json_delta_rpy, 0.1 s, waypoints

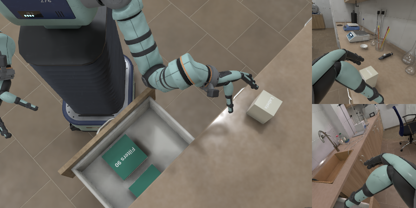R 445 -3 1167, 60 68 -41, 68 -71 -18, 81, tips 13 -10 103, 18 89 104, 3 90 105. L 370 590 1130, 53 52 -67, 69 -72 -1, 81, tips 13 10 103, 18 -89 104, 3 -90 105. Camera 649 359 1952, -30 -1 -95, 0 100 -1

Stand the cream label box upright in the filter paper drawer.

{"right": {"position": {"x": -0.1, "y": -0.8, "z": 0.0}, "rotation": {"roll": -0.1, "pitch": 0.1, "yaw": 0.0}}, "left": {"position": {"x": -40.4, "y": 50.1, "z": -60.0}, "rotation": {"roll": 0.5, "pitch": -1.2, "yaw": 2.9}, "thumb": {"thumb_x": -0.1, "thumb_y": 0.0, "thumb_z": 0.0}, "middle": {"middle_x": 0.0, "middle_y": 0.1, "middle_z": 0.0}}}
